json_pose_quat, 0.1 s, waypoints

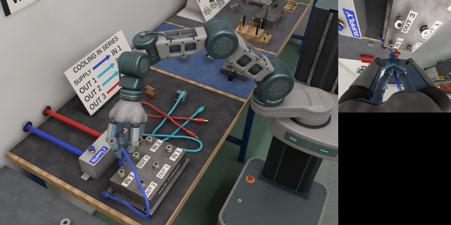R 613 -425 1024, 53 16 -83, 36 84 39, 4, tips 0 -10 160, 7 0 159, 0 13 157, -13 0 157. Base. Camera 1143 33 1833, -63 -36 -69, -50 87 0
{"arm": {"position": [0.613, -0.425, 1.024], "rotation": [0.249, 0.236, 0.927, 0.149], "gripper": 0.004, "thumb": [0.000, -0.010, 0.160], "index": [0.007, 0.000, 0.159], "middle": [0.000, 0.013, 0.157], "ring": [-0.013, 0.000, 0.157]}, "base": [0.000, 0.000, 0.000]}

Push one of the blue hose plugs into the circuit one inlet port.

{"arm": {"position": [0.610, -0.425, 1.037], "rotation": [0.256, 0.273, 0.916, 0.141], "gripper": 0.000, "thumb": [0.000, 0.016, 0.144], "index": [-0.027, 0.000, 0.134], "middle": [0.000, -0.014, 0.139], "ring": [0.015, 0.000, 0.138]}}
